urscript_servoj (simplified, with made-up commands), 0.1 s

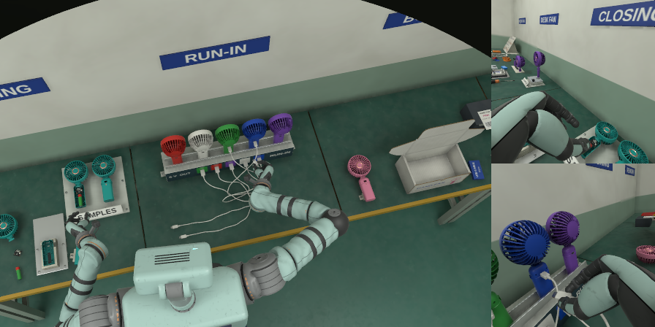R joints 36 72 -67 116 152 81 -31, 497 -340 182, 76 30 -58, 37 -93 -1, 2, tips 13 29 104, 14 50 105, 5 37 53. L joints -2 33 -9 144 134 108 -100, 402 309 277, 78 -25 -58, -29 -96 1, 11, tips 13 -23 104, 13 -56 106, 5 -36 62. Torso joints 373. Base. Camera -224 -93 1894, 39 -11 -91, -22 -97 2
right: servoj([0.6349, 1.2529, -1.1683, 2.0216, 2.6555, 1.4071, -0.5394])
right: rq_move(249)
right: set_thumb([0.013, 0.029, 0.104])
right: set_index([0.014, 0.050, 0.105])
right: set_middle([0.005, 0.037, 0.053])
left: servoj([-0.0281, 0.5823, -0.1552, 2.5109, 2.3366, 1.8878, -1.7530])
left: rq_move(220)
left: set_thumb([0.013, -0.023, 0.104])
left: set_index([0.013, -0.056, 0.106])
left: set_middle([0.005, -0.036, 0.062])
set_torso([0.373])
set_base([0.000, 0.000, 0.0000])

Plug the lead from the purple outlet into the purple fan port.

right: servoj([0.6172, 1.2884, -1.1339, 1.9405, 2.7045, 1.3927, -0.4999])
right: rq_move(255)
right: set_thumb([0.014, 0.039, 0.101])
right: set_index([0.015, 0.039, 0.101])
right: set_middle([0.005, 0.037, 0.054])
left: set_thumb([0.013, -0.023, 0.105])
left: set_index([0.013, -0.056, 0.105])
left: set_middle([0.005, -0.037, 0.063])
set_base([0.000, 0.000, 0.0001])
